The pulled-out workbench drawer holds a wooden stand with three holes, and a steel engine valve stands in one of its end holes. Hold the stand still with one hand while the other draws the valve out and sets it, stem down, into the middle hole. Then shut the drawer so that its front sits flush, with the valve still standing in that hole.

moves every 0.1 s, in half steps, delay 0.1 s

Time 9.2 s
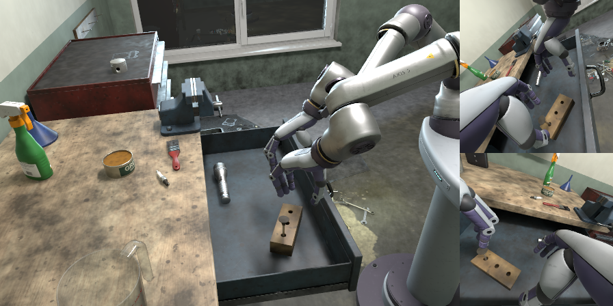C534 R532649450505595471404513524085t516501637i527602638m506603638r484603634 L532642416501600500568499427055t516484636i526413638m506413637r485412634

R490556467494510499500 L466538501500534500500
R496552475496508498500 L474534500500530500500
R498542484497506500500 L483526501501522502500
R500526493 L493518500500514500500
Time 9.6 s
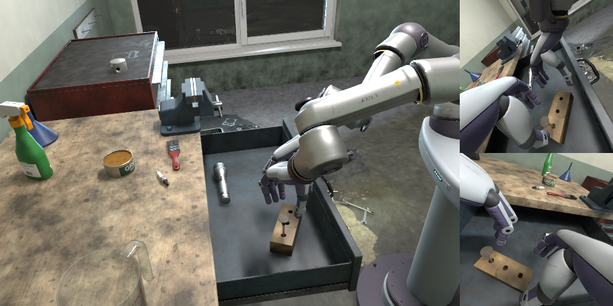C534 R530661443504594467406515530085t516501637i527602638m505603638r484603634 L525650416500600500549500413055t516484636i526413638m506413637r485412634

R500514497499502498500
L500502500500502500500
R502500499500500500500
hold
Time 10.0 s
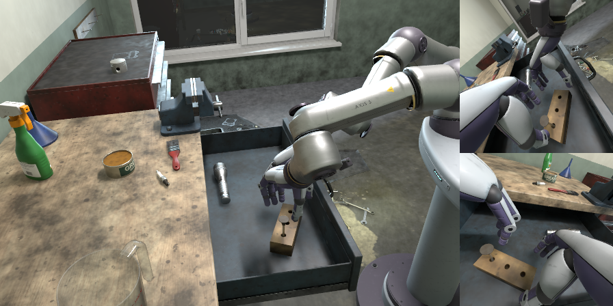C534 R531664442504594466406516532085t516501637i527602638m505603638r484603634 L524651416500600500544500410055t516484636i526413638m505413637r485412634

R500500500
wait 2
R500512497t500504500i500496500m500497500r500497500 L498512501t500497500i500503500m500503500r500504500
R501526492t500506500i499494500m500495500r500495500 L496524501t500495500i500505500m500504500r500505500
R500538487t500506500 L496536501m500504500r500505500
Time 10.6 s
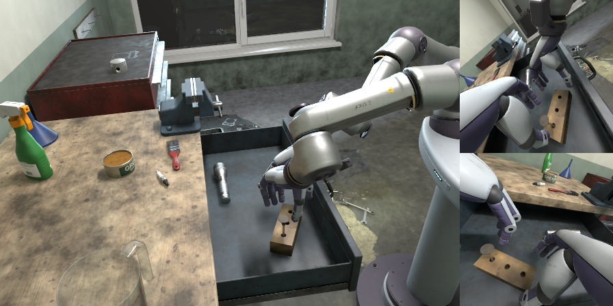C534 R531666442504594466406516531082t516502637i527600638m506601638r484602634 L524653416500600500544500410052t516483636i526414638m506414637r485414634

R499542486t500506500i499494500m500495500r500495500 L497540500t500496500i500505500m500504500r500505500
R497544487t500505500i499494500m500495500r500495500 L497542500t500497500i500504500m500504500r500505500
R496540488t500505500i499494500m500495500r500495500 L500542500t500497500i500504500m500504500r500505500
R495528491t500505500i499495500m500495500r500495500 L500536500t500497500i500504500m500504500r500505500
